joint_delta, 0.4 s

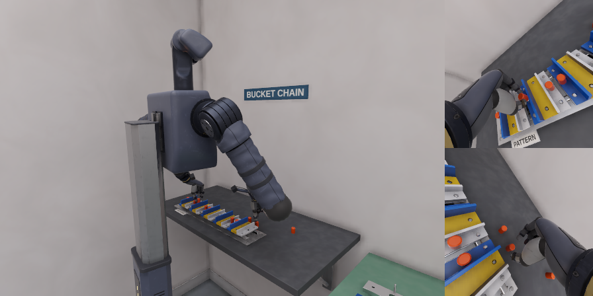R joints 27 18 -71 93 11 -53 34, 424 52 53, 2 1 -100, 76 65 2, 17, tips 15 24 124, 16 69 125, 6 43 74, -10 41 66, -21 39 60. L joints -38 80 -31 123 -27 -46 111, 262 376 77, 3 0 -100, -98 -19 -2, 5, tips 16 -33 124, 17 -60 126, 7 -45 62, -10 -42 56, -22 -42 51. Torso joints 915. Base. Camera -322 -890 617, 50 85 -18, 86 -51 -2

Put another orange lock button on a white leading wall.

R499500500500499501501501t500500500i500500500m500499500r500500500l500500500 L505489498490499505494495t502484495i502515495m500501500r500500500l501500500
